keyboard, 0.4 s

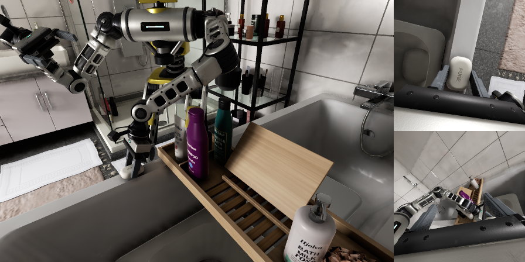R -405 98 659, 89 11 -45, -45 42 -79, 110. L -233 469 560, -29 94 -19, -56 0 83, 49. Camera 1048, -1 50 86, 100 3 0

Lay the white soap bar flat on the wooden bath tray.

L> d14 r53 s24 q8 x10
